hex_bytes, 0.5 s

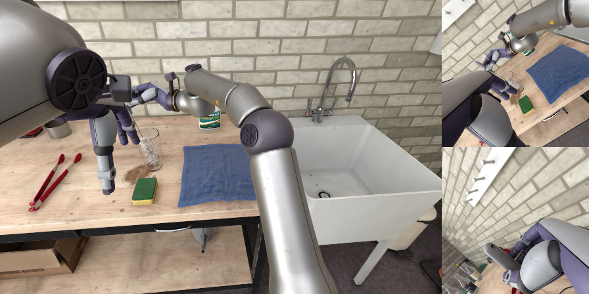R -296 283 645, -95 20 -24, -25 -6 97, 18, tips 18 33 137, 24 69 139, 5 67 138, -13 65 134. L -173 238 297, 0 100 0, 9 0 -100, 106, tips 17 12 136, 28 -115 137, 6 -116 138, -18 -116 134. Camera 560, 0 58 81, 100 0 0

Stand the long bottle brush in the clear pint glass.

800800800800800800B097F975F8038108957FF80088C7FD7F088C802800800800800800800000800800800800800800800800800800800800
